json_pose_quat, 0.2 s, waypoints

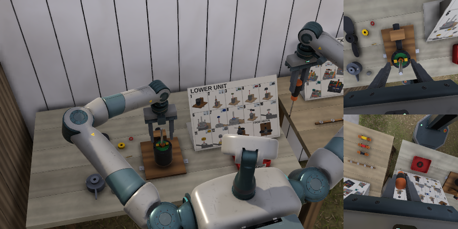R 511 -434 1200, 0 1 -100, -5 100 1, 29. L 566 126 1027, 0 0 -100, -10 -100 0, 70. Camera -557 356 2287, 69 -17 -70, -27 -96 -3
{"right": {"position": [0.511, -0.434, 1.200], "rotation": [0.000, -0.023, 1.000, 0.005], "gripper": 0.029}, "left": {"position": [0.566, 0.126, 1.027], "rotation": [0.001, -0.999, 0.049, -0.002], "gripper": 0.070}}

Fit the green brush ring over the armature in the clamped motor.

{"right": {"gripper": 0.000}, "left": {"position": [0.567, 0.126, 1.071]}}
